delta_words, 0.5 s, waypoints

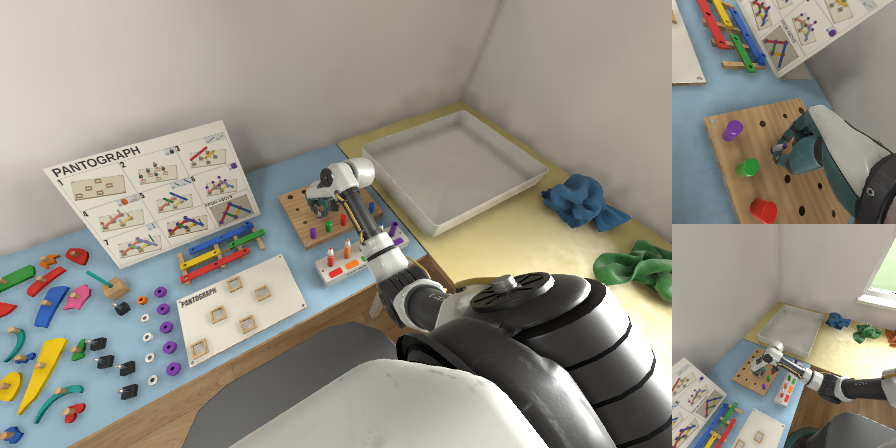R -44 657 506, 0 100 0, -91 0 41, 2, tips 15 33 125, 16 57 126, 6 43 74, -10 40 66, -22 40 59. Base. Head -29 54. Camera 702, 1 82 57, 100 -1 0

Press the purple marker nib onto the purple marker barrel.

R right 21 up 45 near 7 ccw 9 close 2t501513496i502488496m500500495r500500495l501501496 E500500
